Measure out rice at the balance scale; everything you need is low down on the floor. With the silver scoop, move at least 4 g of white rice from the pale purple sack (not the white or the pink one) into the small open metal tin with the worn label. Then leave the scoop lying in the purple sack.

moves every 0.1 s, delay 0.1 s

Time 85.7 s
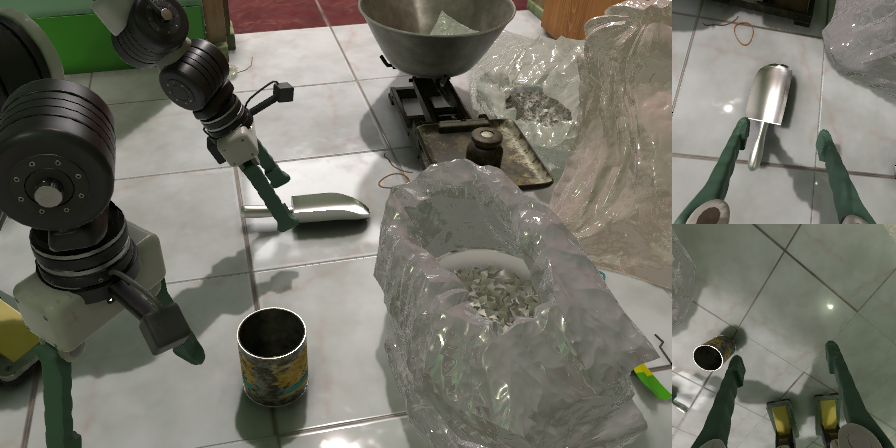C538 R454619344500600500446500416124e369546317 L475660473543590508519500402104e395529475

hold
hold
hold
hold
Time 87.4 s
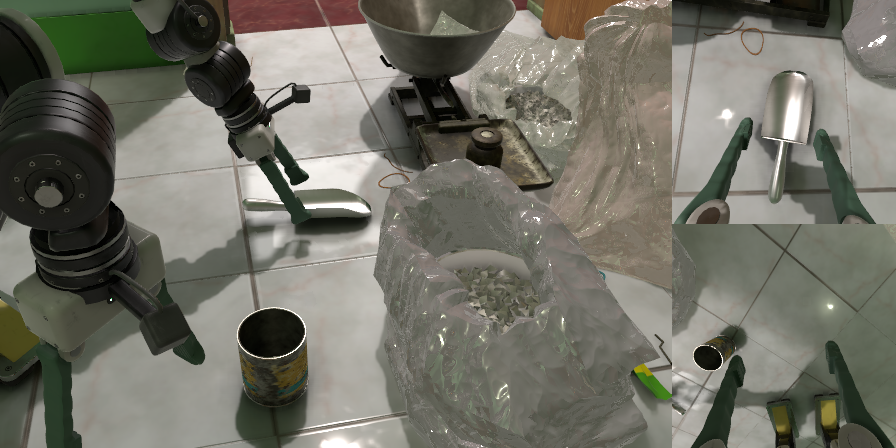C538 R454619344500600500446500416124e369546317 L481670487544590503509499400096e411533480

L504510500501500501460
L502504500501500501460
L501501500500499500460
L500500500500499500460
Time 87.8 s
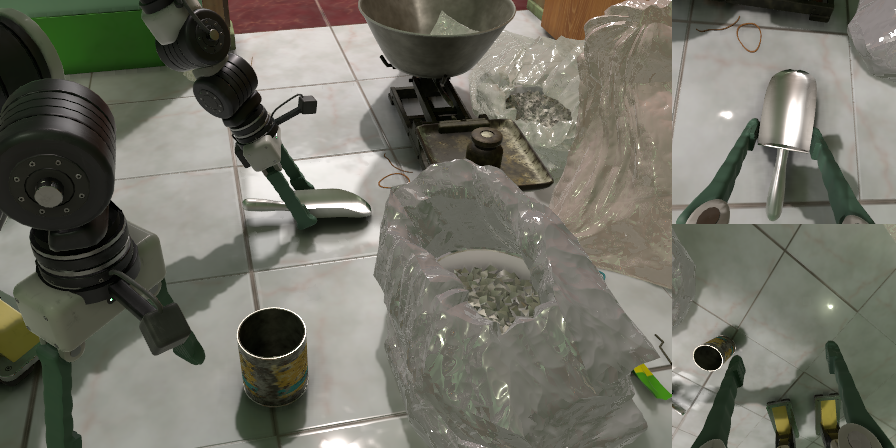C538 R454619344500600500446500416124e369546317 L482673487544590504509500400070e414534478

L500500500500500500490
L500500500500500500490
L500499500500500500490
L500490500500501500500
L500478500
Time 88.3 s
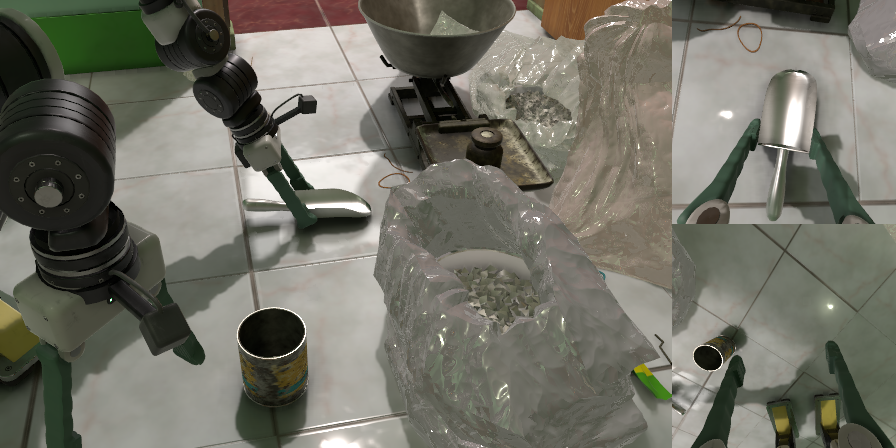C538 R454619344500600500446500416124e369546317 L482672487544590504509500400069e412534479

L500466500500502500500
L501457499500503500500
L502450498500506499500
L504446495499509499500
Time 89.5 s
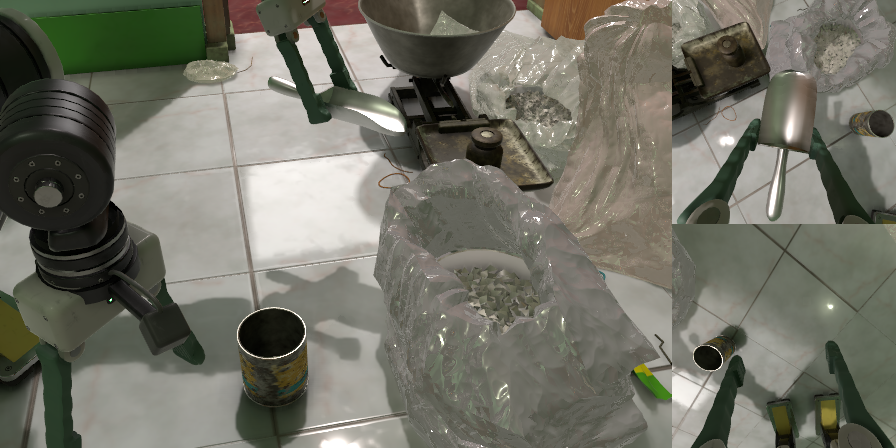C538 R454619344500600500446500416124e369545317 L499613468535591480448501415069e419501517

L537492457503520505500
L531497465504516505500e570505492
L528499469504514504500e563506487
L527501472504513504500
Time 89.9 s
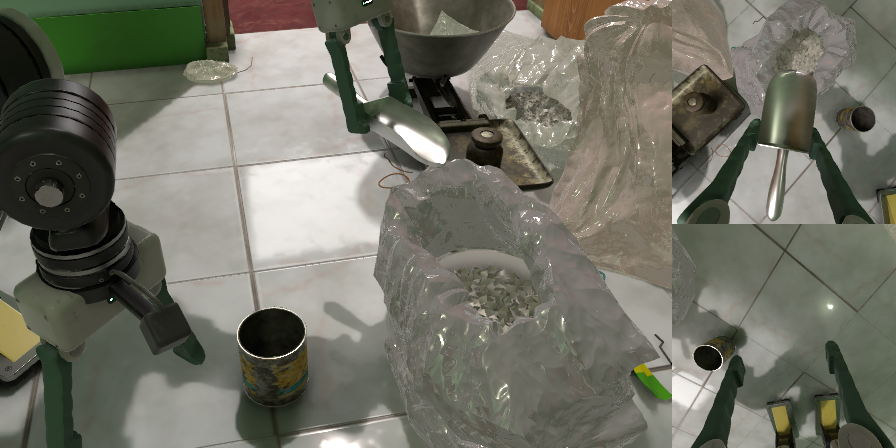C538 R454619344500600500446500416124e369546317 L514610451523595477427501432069e449504514

L524504474505511504500e542518474
L523505475505511504500e532525467
L522506475505511504500e530525464
L520506475505510504500
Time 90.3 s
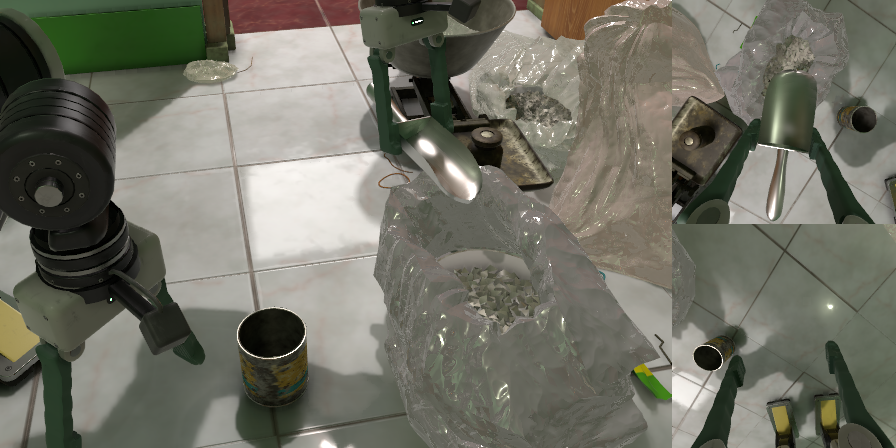C538 R454619344500600500446500416124e369546317 L524612440513597480416500446069e465513502

L519506478506509503500
L511503487
L504500495501502500500
hold
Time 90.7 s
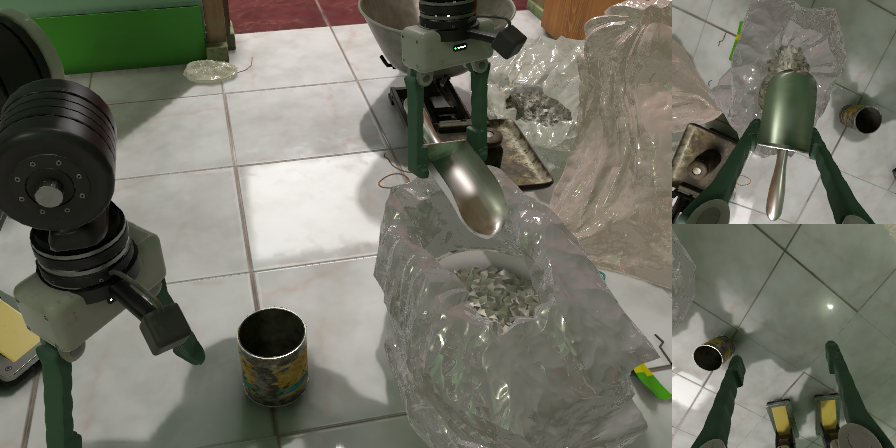C538 R454619344500600500446500416124e369546317 L531614433508599485411500455069e474517493

L500500500
L500502500501500501500
L501507498504499502500
L502514496508499504500
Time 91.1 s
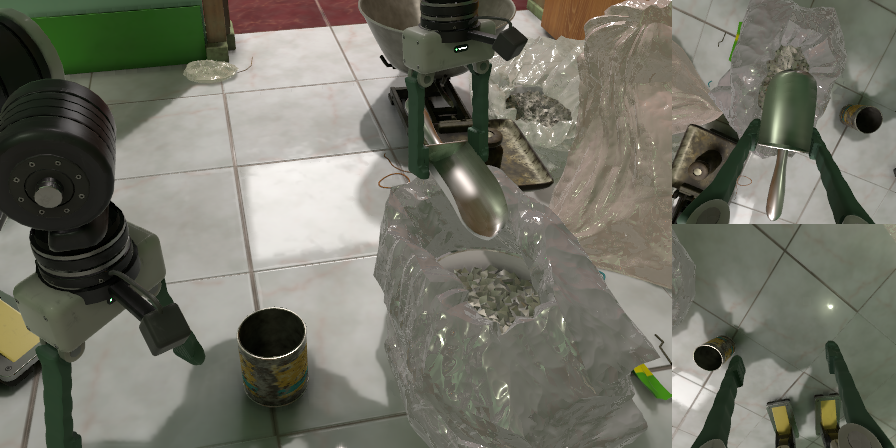C538 R454619344500600500446500416124e369546317 L531615433507599486411500455069e475518491

L503521493512500505500
L504526492515500507500
L504530491516500507500
L504531490516500506500
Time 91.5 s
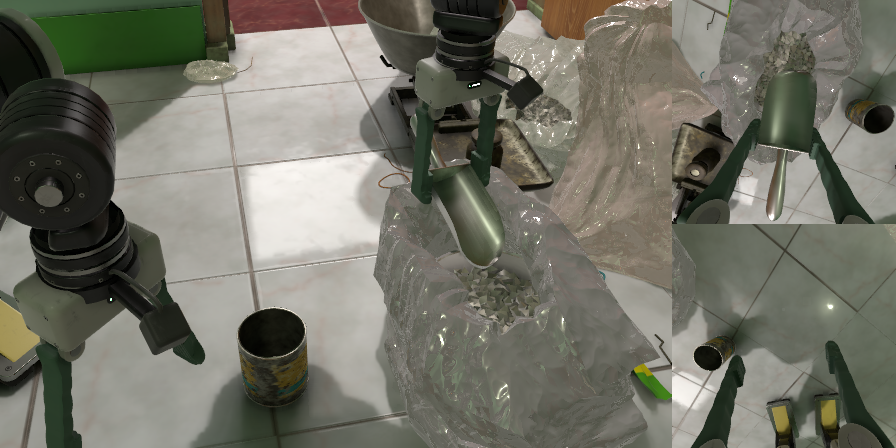C538 R454619344500600500446500416124e369546317 L533625430497600503411499455069e486524471

L504533490513500505500
L504535491510500503500
L503533492504500501500e500507466
L503530493498500498500
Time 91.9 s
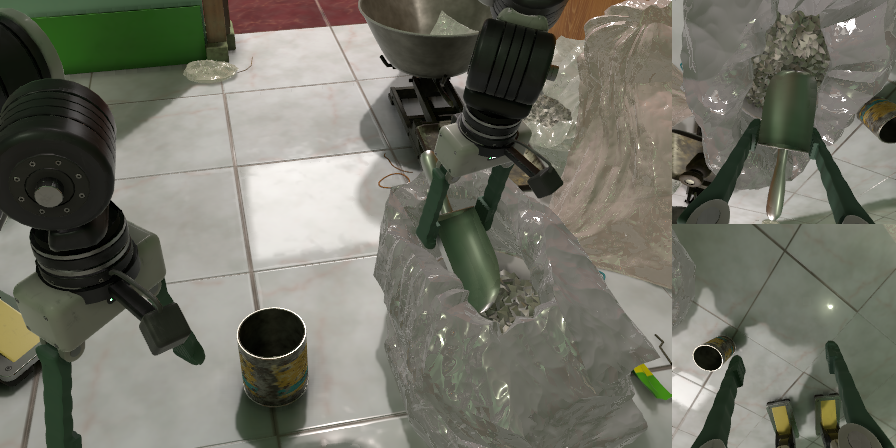C538 R454619344500600500446500416124e369546317 L535641425489597520411499454069e492526450

L503528494494500496500
L504527493492500495500
L505524489490500494500
L506522484487500493500
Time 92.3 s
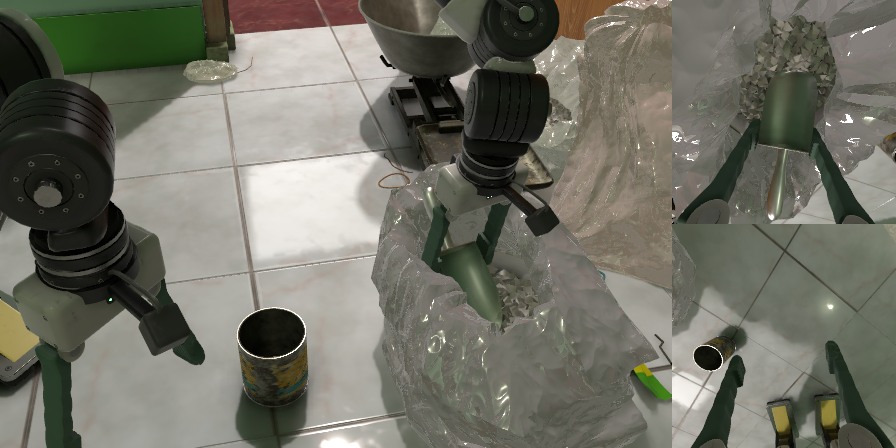C538 R454619344500600500446500416124e369546317 L536650423494599512411499455069e489528449

L508518479486499493500
L510516475486499493500
L511512474488499494500
L510508473488498494500
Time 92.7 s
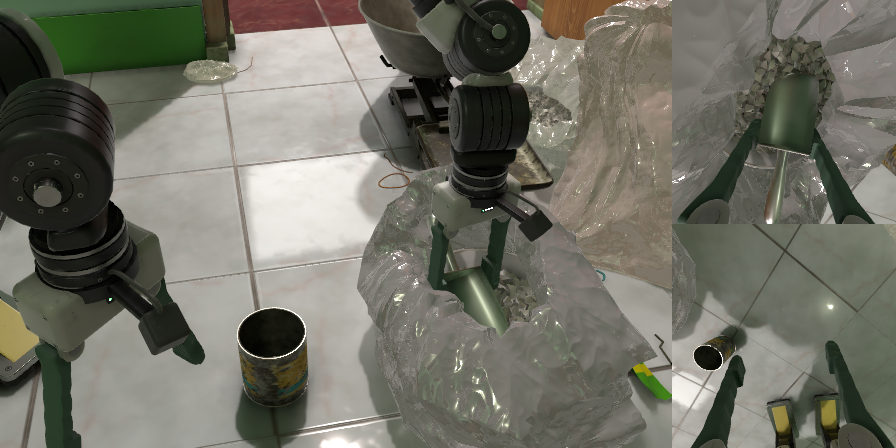C538 R454619344500600500446500416124e369546317 L539657418502600495410499457068e487529449

L504497486
L500483497498499499500
L497476502501499501500
L497473506502500501500
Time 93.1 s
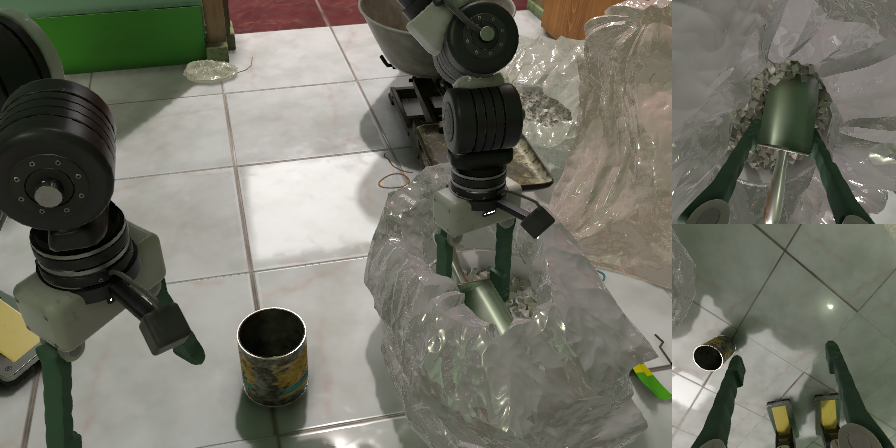C538 R454619344500600500446500416124e369546317 L541653414506599489411500455068e484530456

L496472508503500501500
L496472510503500502500
L495472511
L495472511499500501500
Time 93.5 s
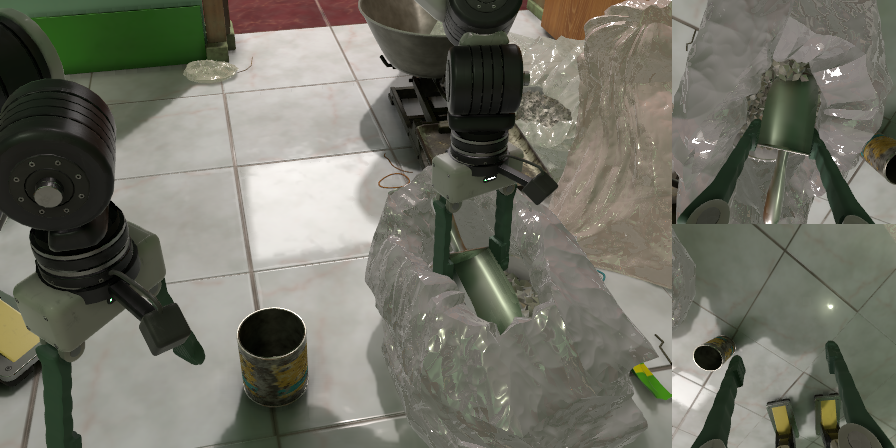C538 R454619344500600500446500416124e369546317 L539642417505600493411501454068e482528466

L495471513495500499500
L495471513491500496500
L494474512487500495500
L495479510485500494500
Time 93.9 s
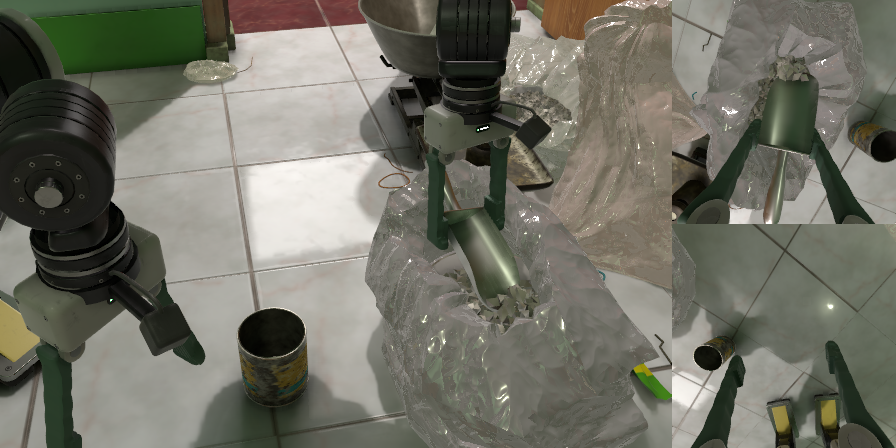C538 R454619344500600500446500416124e369546317 L536628423510598482411500454067e475524482

L497485508483500493500
L498491505482500492500
L498495504482500492500
L499496504483500492500
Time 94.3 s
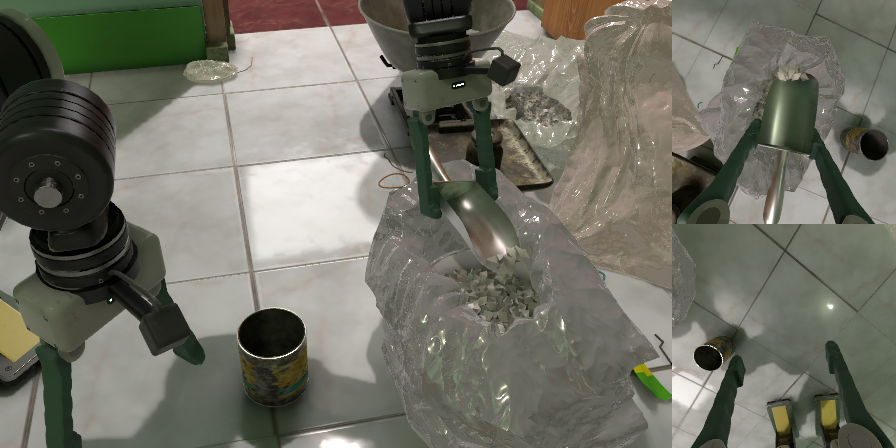C538 R454619344500600500446500416124e369546317 L534624425519590461411499454067e464520496

L499497504486500493500
L499497503490500494500
L500490502494499496500
L500483501
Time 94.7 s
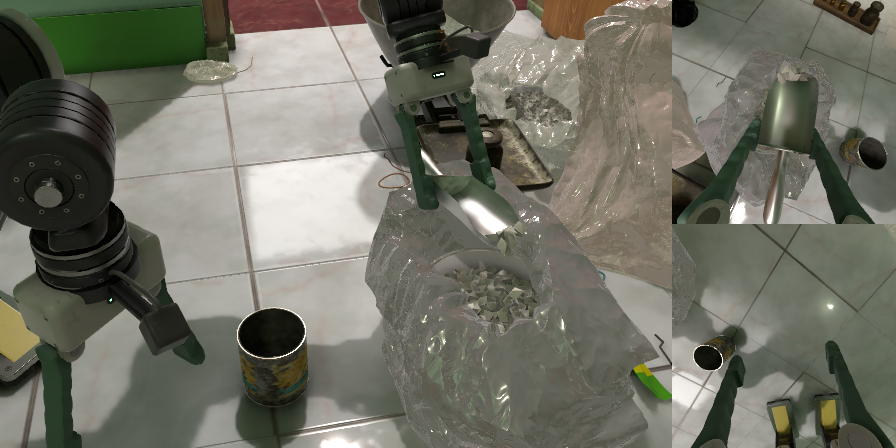C538 R454619344500600500446500416124e369546317 L534622427527580446411500455067e456519500

L500493500
L500511500
L500506499
L500489500
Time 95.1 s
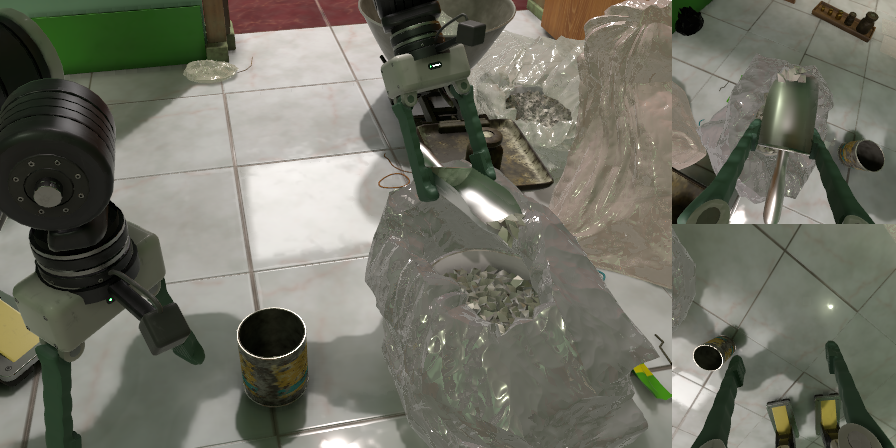C538 R454619344500600500446500416124e369546317 L534621427528579445411500454067e456519500

L499493500
L500511500
L500515500
L500507501
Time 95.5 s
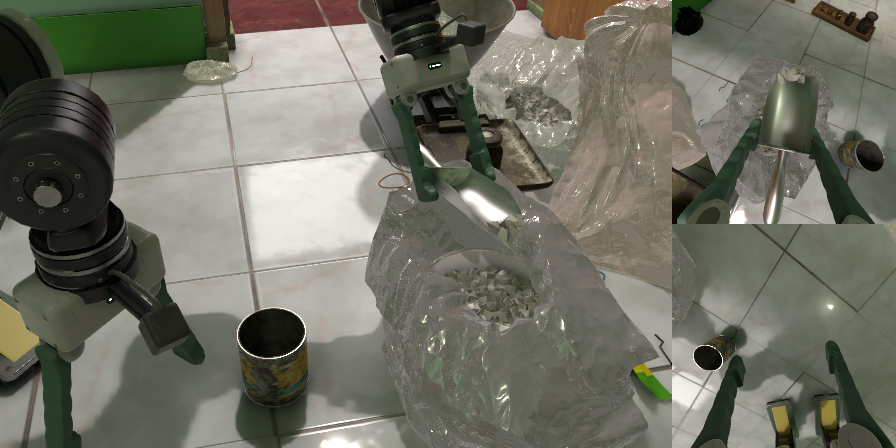C538 R454619344500600500446500416124e369546317 L534622427528579445411500454067e456519499

hold
hold
hold
hold
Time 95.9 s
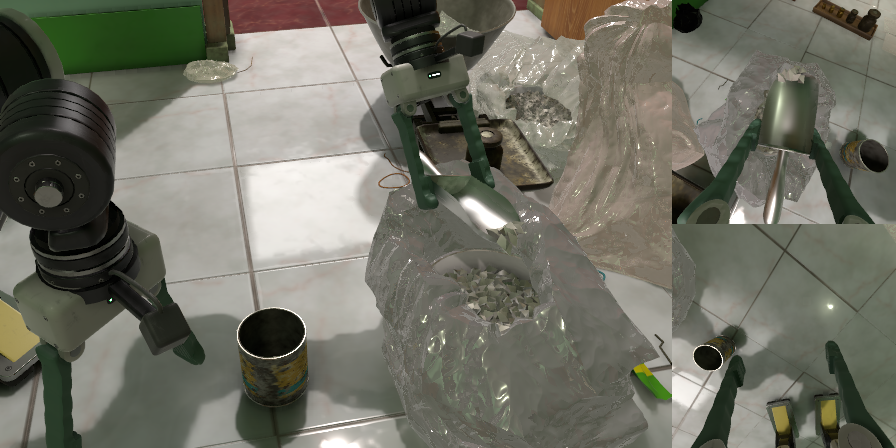C538 R454619344500600500446500416124e369546317 L534623427528579445411500454067e456520499

hold
L490498499500501500500
L478496499
L467495499500502500500
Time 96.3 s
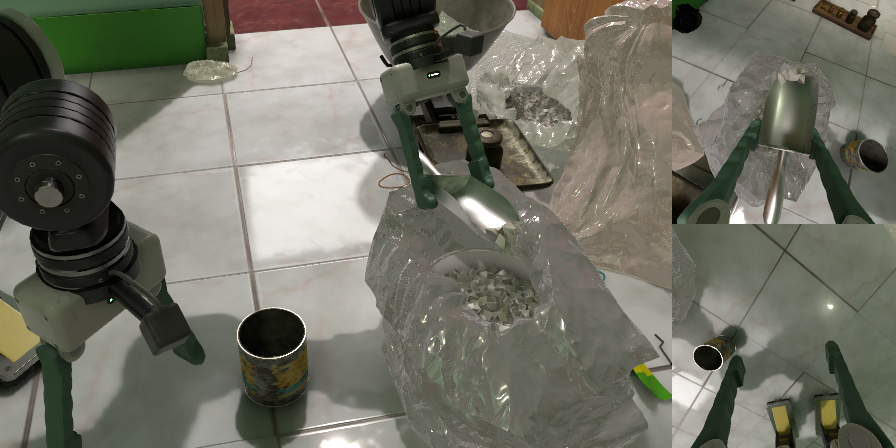C538 R454619344500600500446500416124e369546317 L531622426528579445411500455067e453519501

L459495498
L455498497499503500500
L455502497499503500500
L456505497500503500500
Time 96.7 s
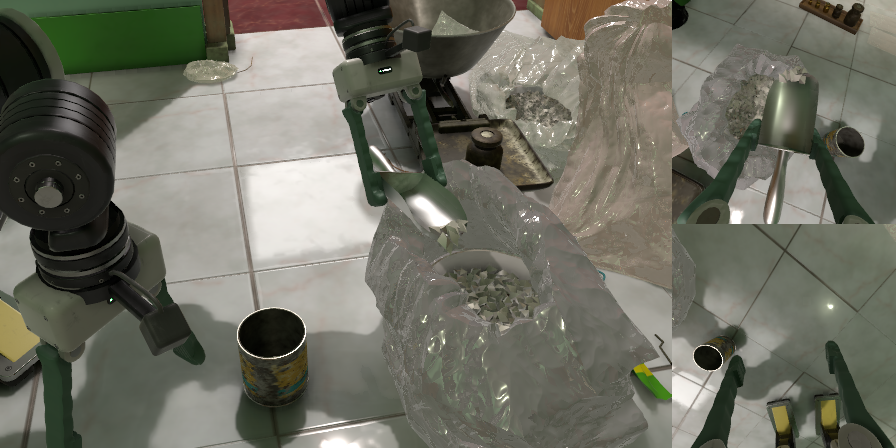C538 R454619344500600500446500416124e369546317 L514621425526579444409500458067e442516506

L456508497500502500500
L457510497499502500500
L457513498499503500500
L459515498500503500500
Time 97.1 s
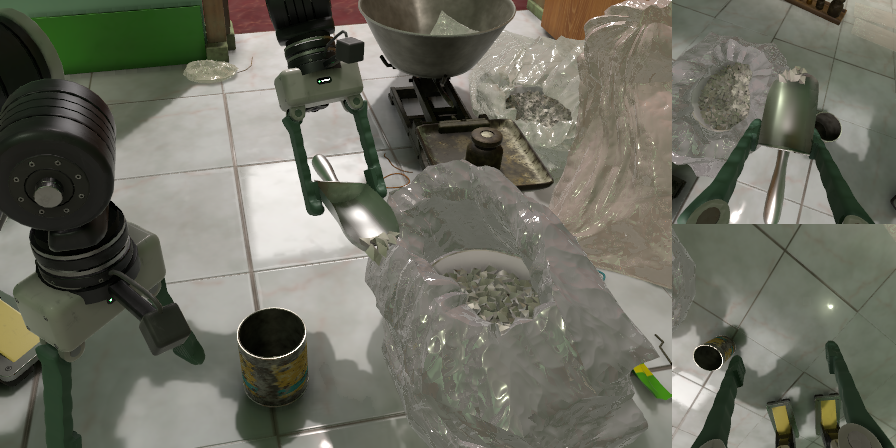C538 R454619344500600500446500416124e369546317 L495625423524579443408500461067e431516507

L461517498
L464520497500502500500
L467523498
L472526498500501500500
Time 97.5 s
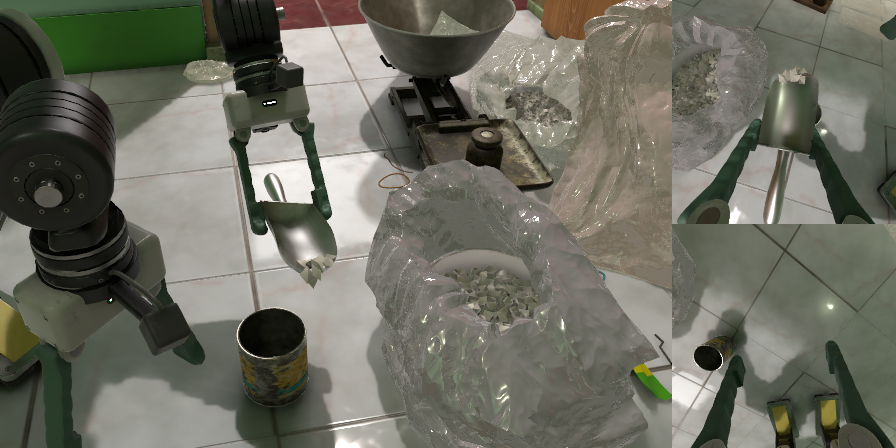C538 R454619344500600500446500416124e369546317 L479633421522578442407500464067e423518503

L475527499501501501500
L481523499
L486516499500501500500
L493508500
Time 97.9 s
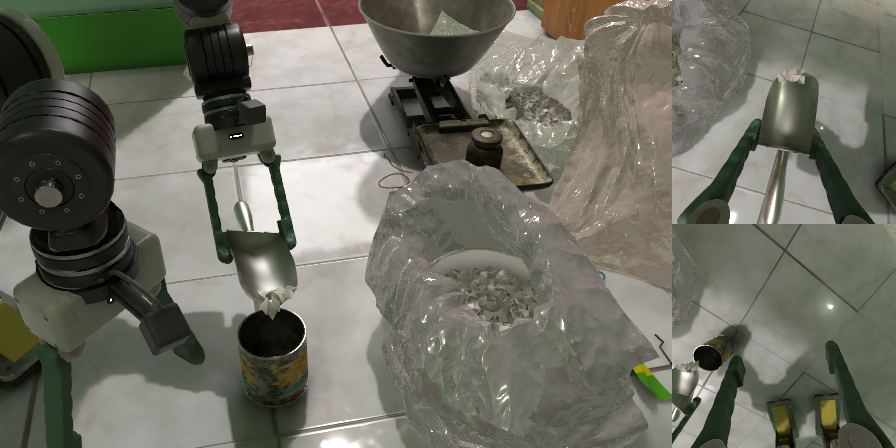C538 R454619344500600500446500416124e369546317 L469643420521579442406500465067e419522499

hold
L500500500
hold
hold
Le510497505
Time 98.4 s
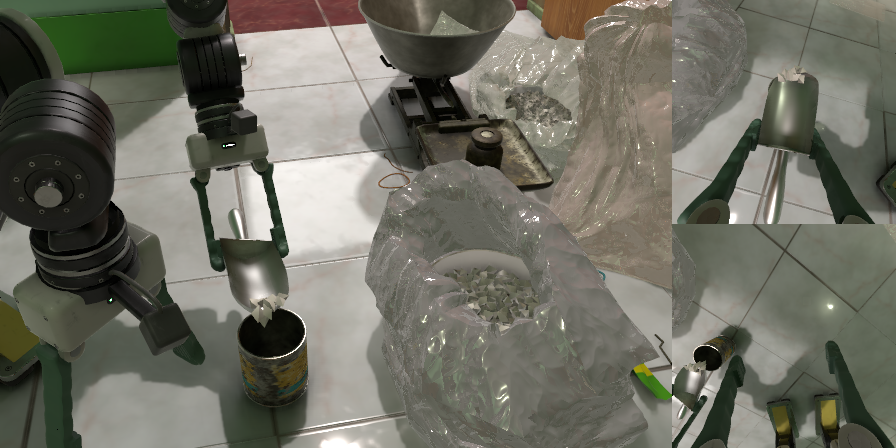C538 R454619344500600500446500416124e369546317 L468644420521579442406500466067e419522498

Le519495508
Le522495508
Le522495507
Le522496506
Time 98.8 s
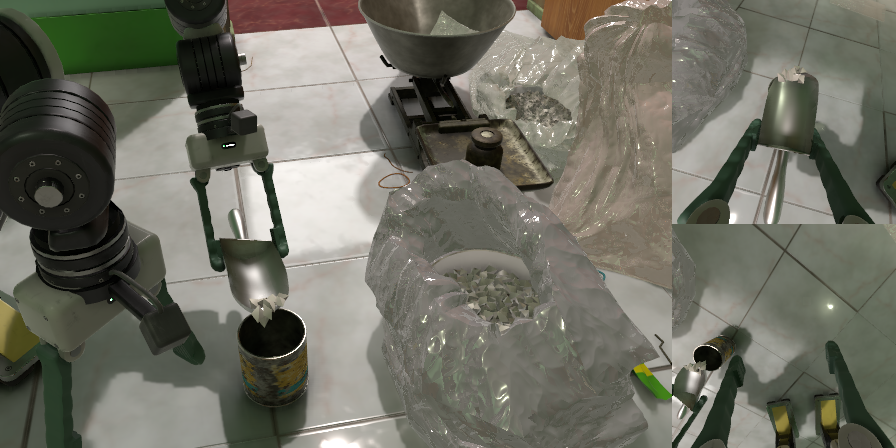C538 R454619344500600500446500416124e369545317 L468644420521579442406500466067e428520502

Le521496505
Le521497504
Le521497503
Le521497501
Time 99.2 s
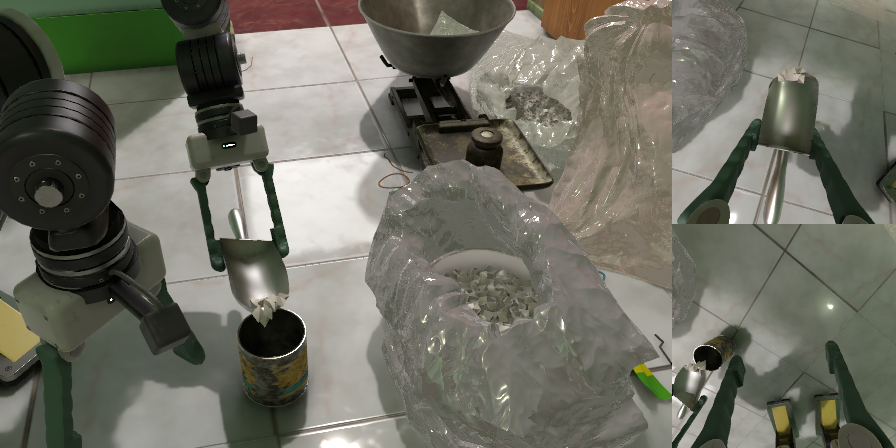C538 R454619344500600500446500416124e369546317 L468644420521579442406500466067e437519504

Le521497500
L500500500e520498499
Le520498499
Le520498498
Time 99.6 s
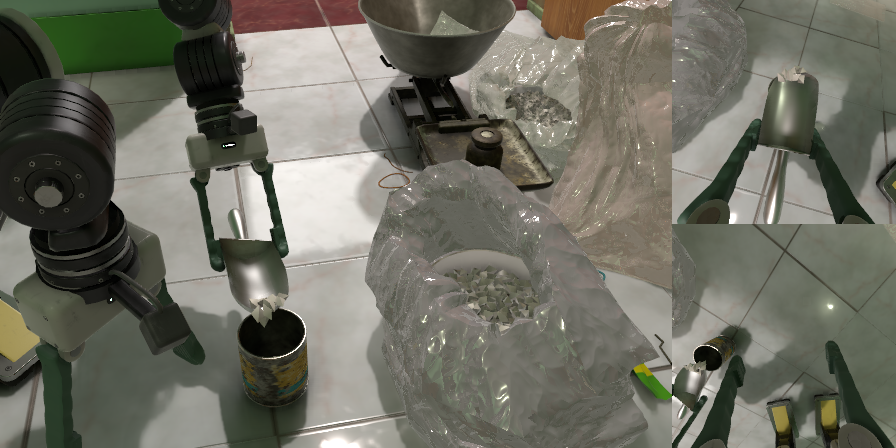C538 R454619344500600500446500416124e369546317 L468644420521579442406500466067e445517504

Le519498498
Le518498497
Le518498496
Le518499495
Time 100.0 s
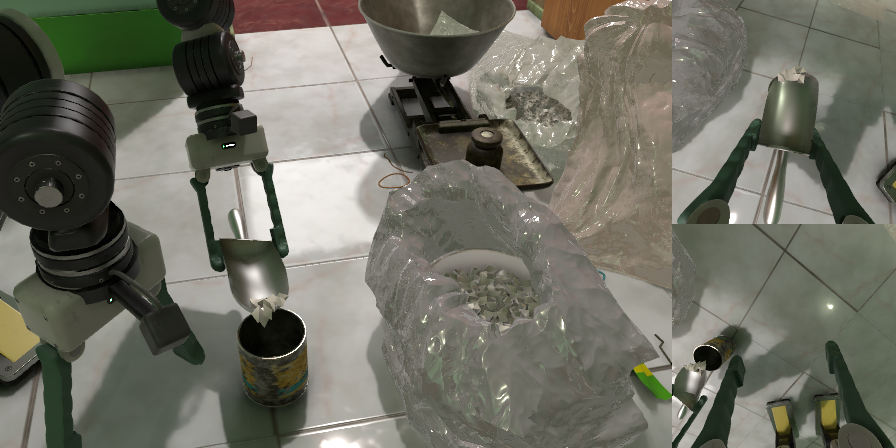C538 R454619344500600500446500416124e369546317 L468644420521579442406500466067e453517503

Le517499495
Le516499494
Le516499494
Le516500493
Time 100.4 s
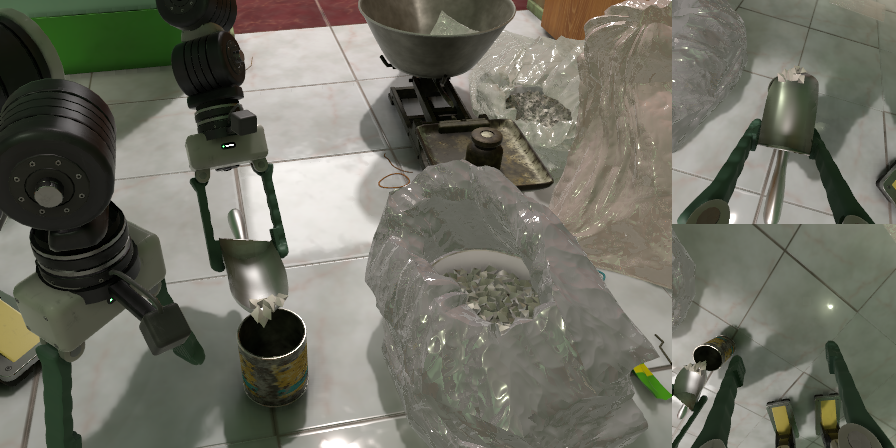C538 R454619344500600500446500416124e369546317 L468644420521579442406500466067e460516501

Le516500493
Le515500492
Le515499492
L500498500505500502500
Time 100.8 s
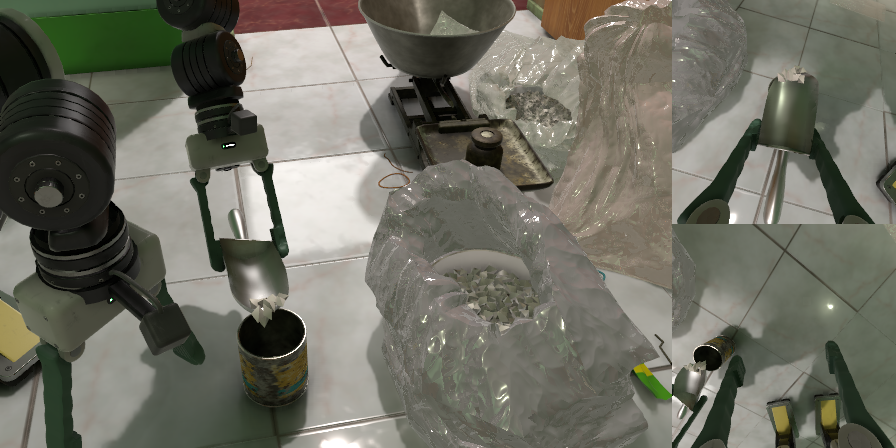C538 R454619344500600500446500416124e369546317 L468644420521579442406500466067e467516498

L499496501510500503500
L498493501516500505500
L497491501519500506500
L499489499521500507500
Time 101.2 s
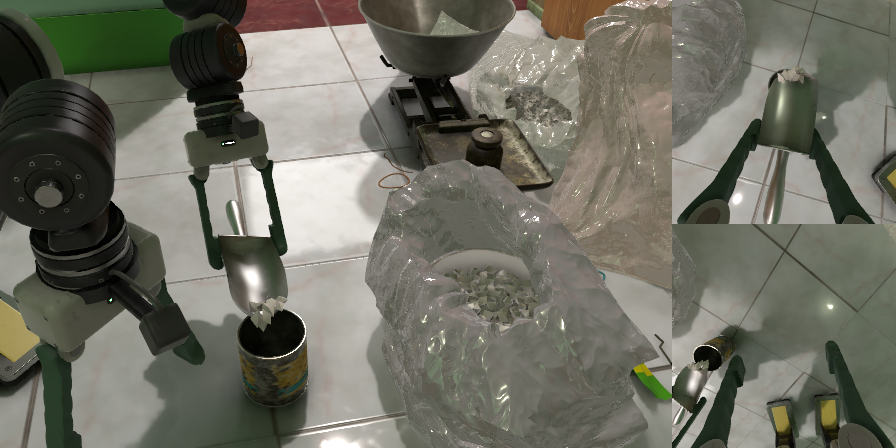C538 R454619344500600500446500416124e369546317 L468642421517589457406501465068e474512498

L499488496522500507500e526498483
L501489495520500506500e528501476
L501490495516500505500e525503473
L500491496514500505500e521506471
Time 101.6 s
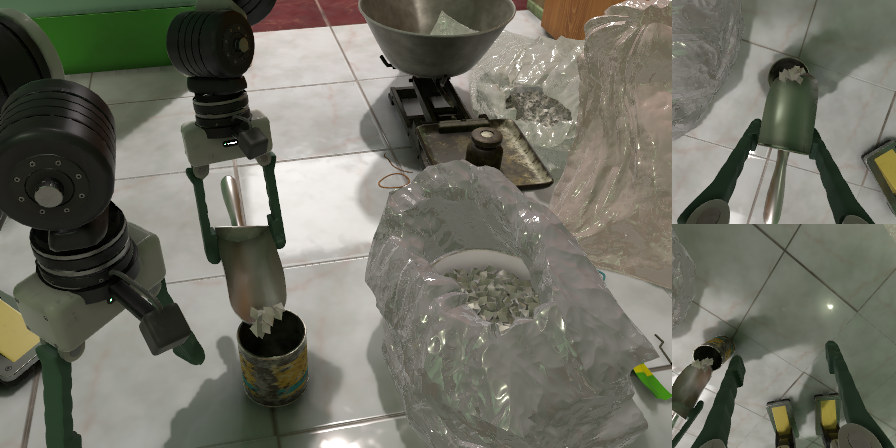C538 R454619344500600500446500416124e369546317 L467638419508598484406502465068e484512490

L501492495514499505500e519510466
L501493494514498505500e516513461
L501494493514498505500e514514456
L501494493514497506500e514514450
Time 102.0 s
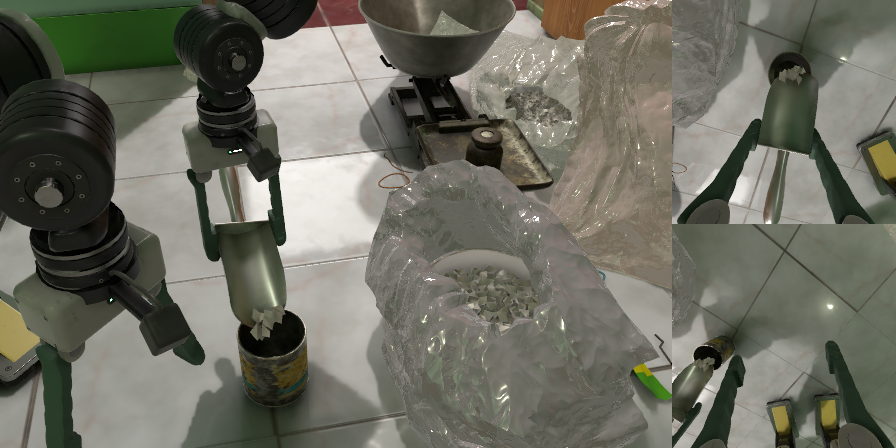C538 R454619344500600500446500416124e369546317 L468635417501600502407501464068e492516475

L501493491515494508500e515511443
L500493491515489511500e512508449
L498495492510484514500
L496497493505481515500
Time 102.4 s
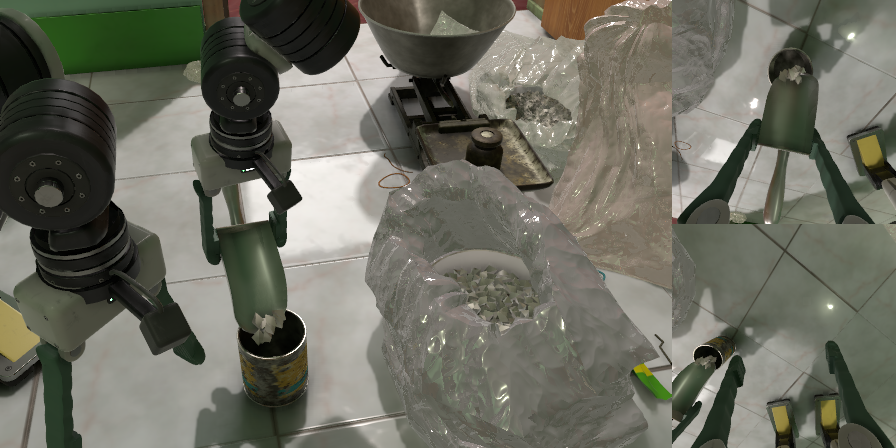C538 R454619344500600500446500416124e369546317 L468632414485597520412496453067e497519458

L496498493502480515500
R500500500 L496499494500479515500
L497500495497477514500
L498500495496477513500
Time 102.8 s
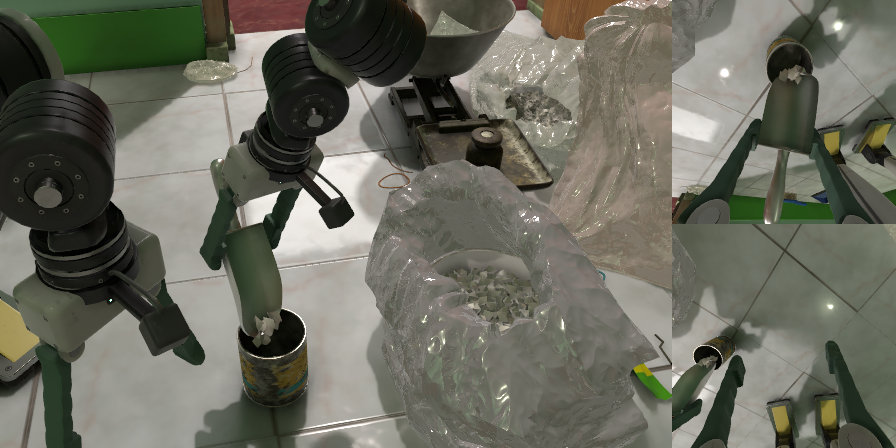C538 R454619344500600500446500416124e369546317 L467631411459590513433480429067e497519461

L498499496495477513500
L498499495495477513500
L498500496494476512500
L498500496494476512500
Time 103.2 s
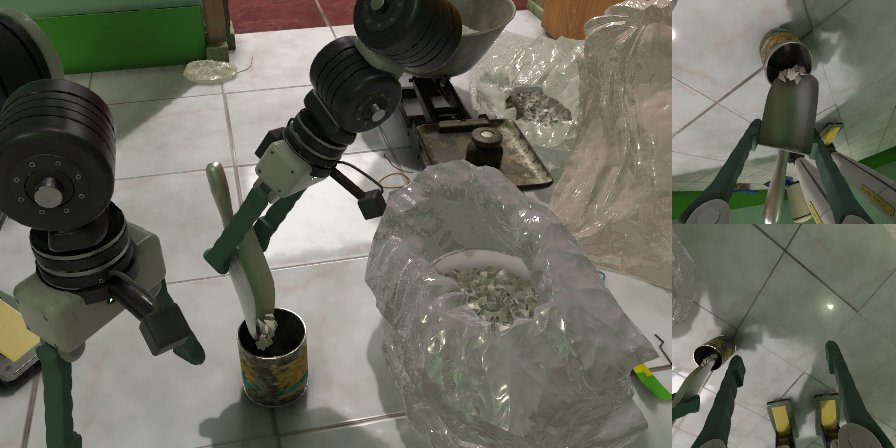C538 R454619344500600500446500416124e369546317 L466631409442581489466464413067e493519469

L499499497493477511500
L499499496493477510500
L498500496493476510500
L499500497493476510500
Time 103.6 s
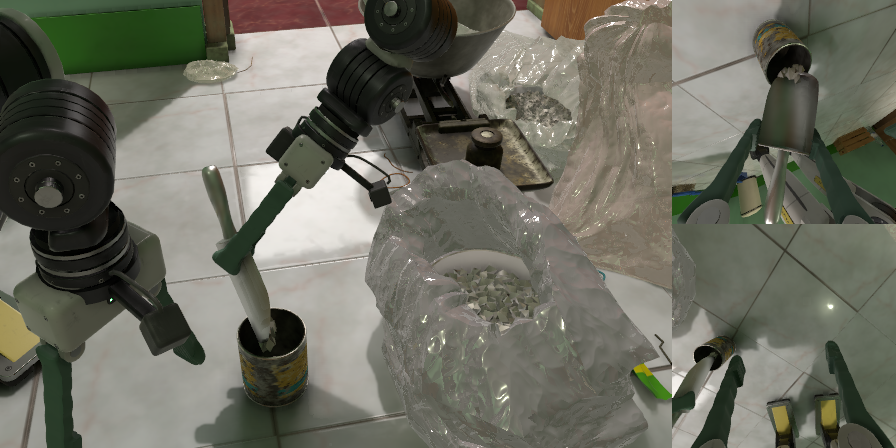C538 R454619344500600500446500416124e369546317 L465631407439569461503453412067e486520477

L499499497492476510500
L499499496492476510500
L499499496493476510500
L500499496493476510500
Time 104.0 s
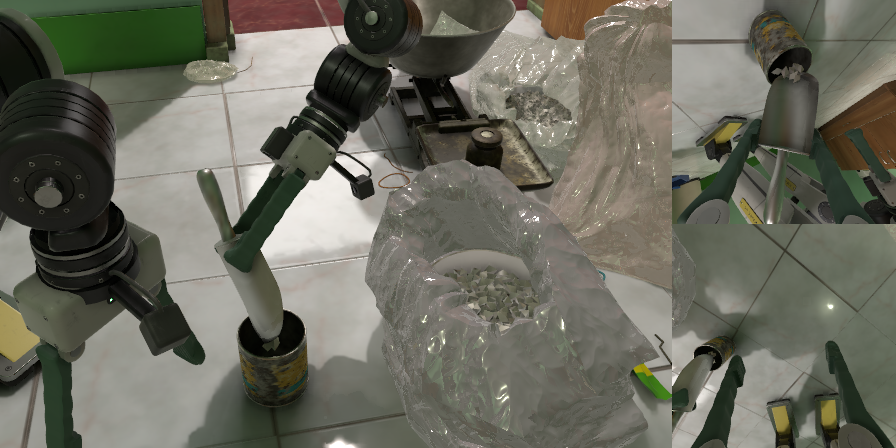C538 R454619344500600500446500416124e369546317 L465631405449554434540447426067e475523483

L501499496493476509500
L500499496492476509500
L500499496492475509500
L500499496492475509500
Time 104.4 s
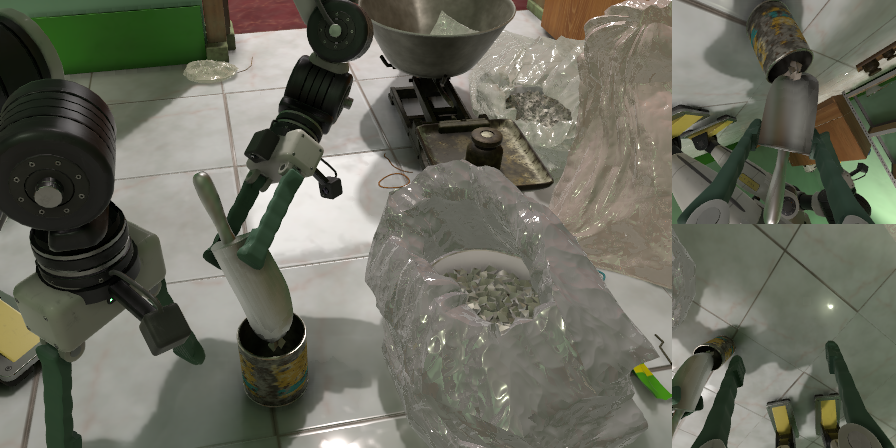C538 R454619344500600500446500416124e369546317 L466630404469540414569447451067e461528486

L500499497492476508500
L500499497492476508500
L500499496492475508500
L501499496492475507500
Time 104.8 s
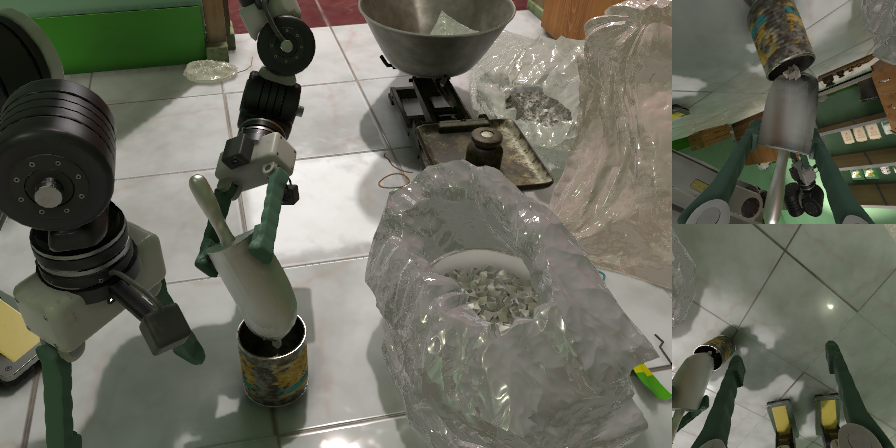C538 R454619344500600500446500416124e369546317 L466630403498527404587453485067e443533485

L501498497492475507500
L500498498492477507500
L500499498494481505500
L500496498496487504500
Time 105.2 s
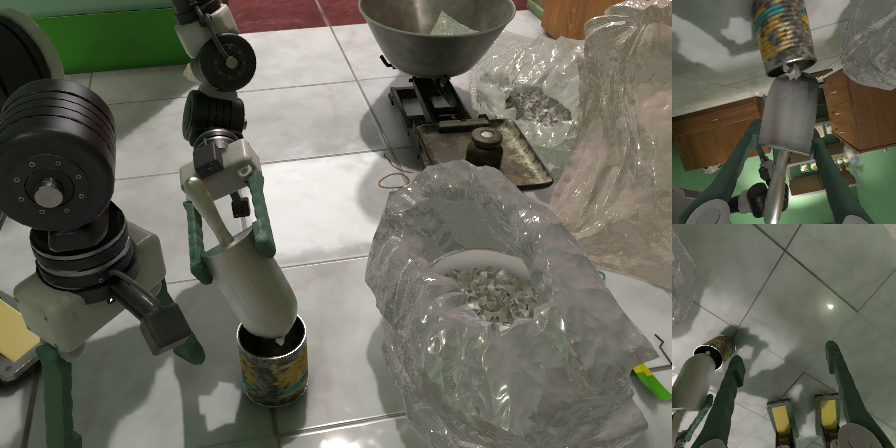C538 R454619344500600500446500416124e369546317 L467629402532516407590463524067e426536479

L500486498498494502500
L500485498
L500501499
L499510499
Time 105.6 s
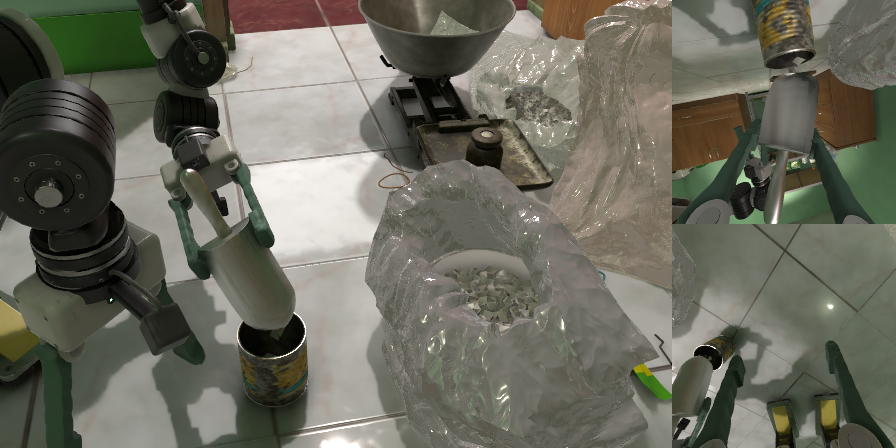C538 R454619344500600500446500416124e369546317 L467625402537515408589465530067e420535480

L500498500
L500490500
L500502500
L500514500
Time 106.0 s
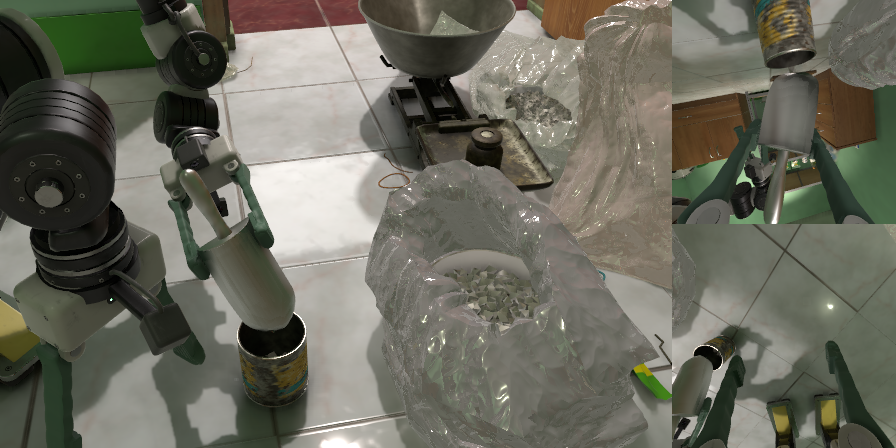C538 R454619344500600500446500416124e369546317 L467625402536515408589465529067e420535479

L500511500
hold
L500500500
hold
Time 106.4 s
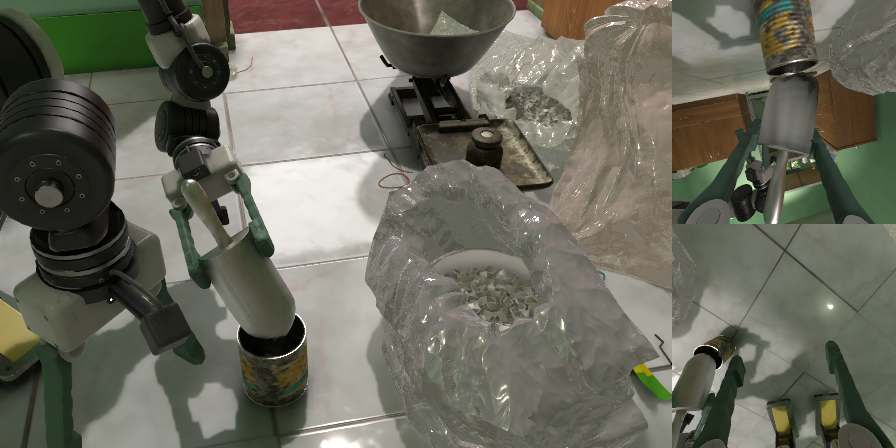C538 R454619344500600500446500416124e369546317 L467629402537515408589465530067e423537477

hold
hold
L499499502503508497500
L498499503506518493500
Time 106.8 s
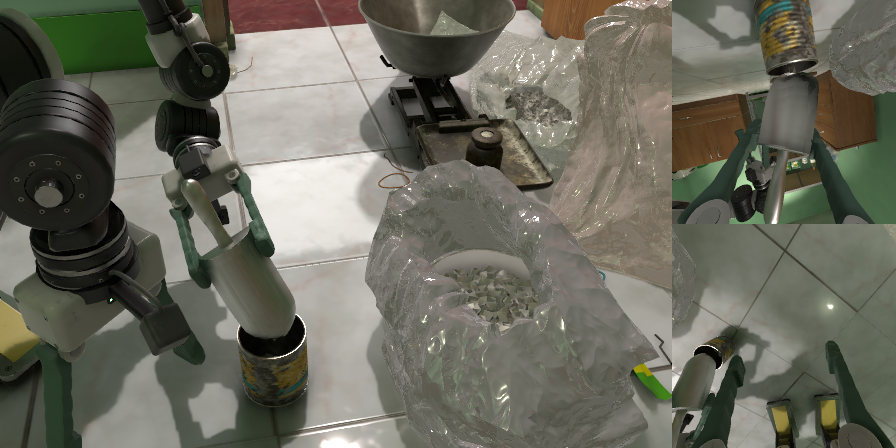C538 R454619344500600500446500416124e369546317 L466629401536515408589465528067e425536479

L497498505508527490500
L496498507510533488500e559483525
L496498509512537487500
L496498510513538486500
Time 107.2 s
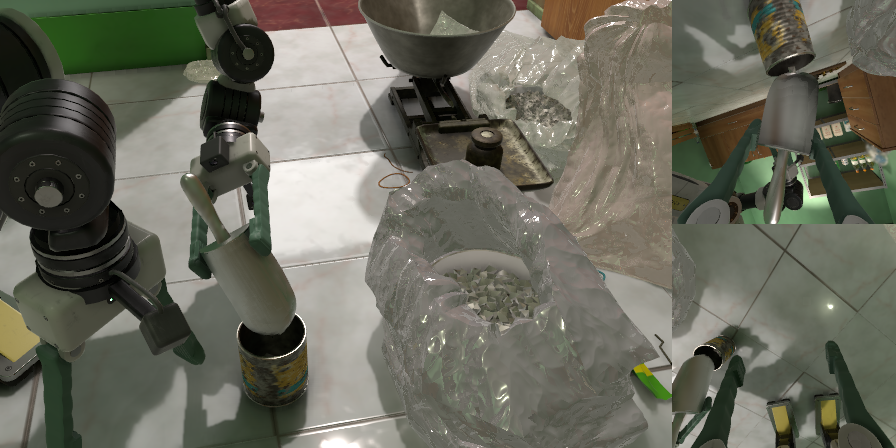C538 R454619344500600500446500416124e369546317 L465628404500526403586450486067e447530489

L497498511512537485500
L498498511511536484500
L500498510511536482500
L502498509510535479500
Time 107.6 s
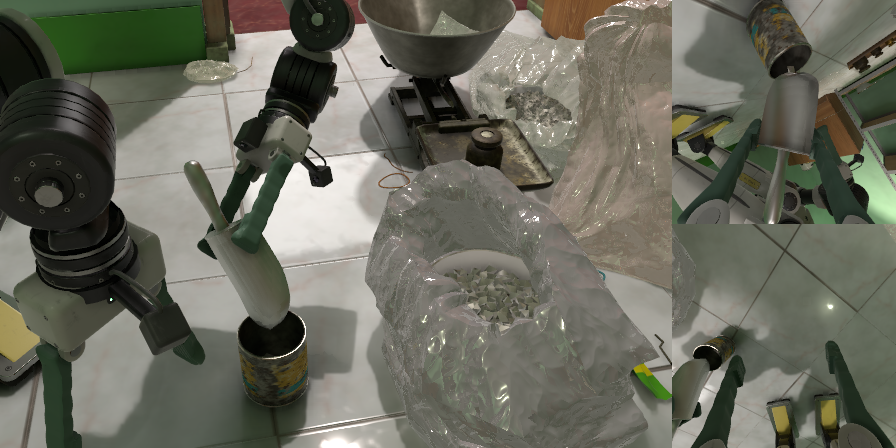C538 R454619344500600500446500416124e369546317 L464628408461547421552441439067e469521491

L503498509509534478500
L504498509509534478500
L505498509509534478500
L506498508509533478500
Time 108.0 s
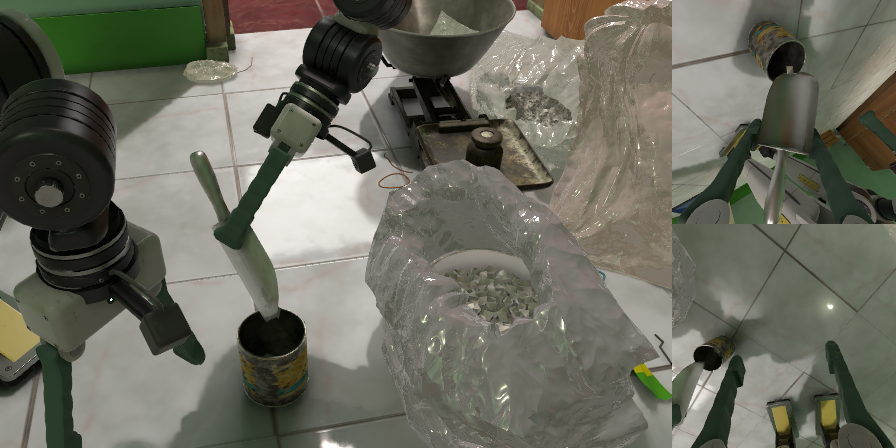C538 R454619344500600500446500416124e369546317 L465627412448572454496444417067e482514489

L506498508508532476500
L507498509506531475500
L507500509501527471500e503492506
L507502508496523469500e494489519
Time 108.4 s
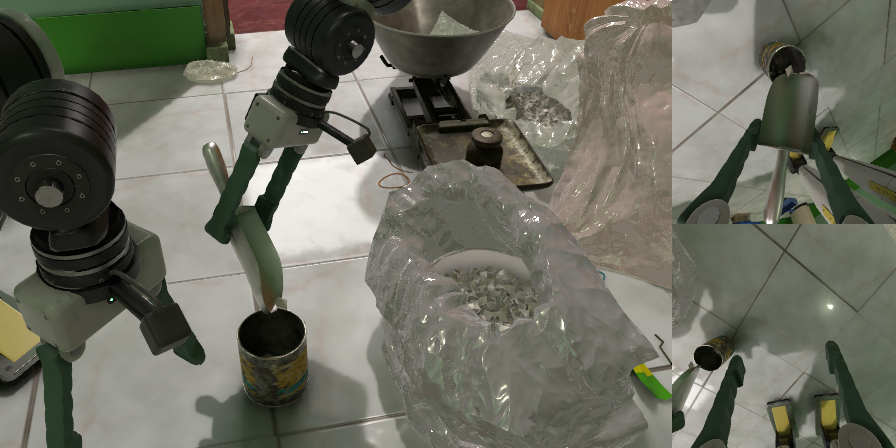C538 R454619344500600500446500416124e369546317 L468626416464592485442465427067e487512488

L504501507494517473500
L503500506495512479500
L503501505495510482500e478496523
L504500504494510483500e471498524
